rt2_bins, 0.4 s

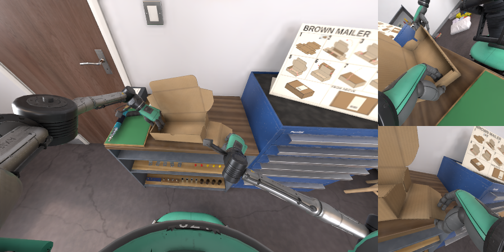R 426 -143 858, 42 11 -90, 77 -57 29, 30, tips 14 25 124, 23 72 125, 6 69 124, -10 40 61, -21 40 55. L 551 210 813, 4 -8 -100, 28 96 -7, 4, tips 16 -45 122, 23 -65 124, 7 -64 123, -10 -43 56, -22 -41 51. Base. Head 3 45. Camera 109 3 1350, 65 4 -76, 5 -100 0

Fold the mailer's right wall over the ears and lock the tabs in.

0 138 152 132 139 143 177 161 127 121 129 128 133 129 128 132 129 128 128 128 128 128 128 128 128 128 128 128 128 255 128 128 128 128 128 128 128 128 128 128 128 128 128 128 128 128 128 128 128 128
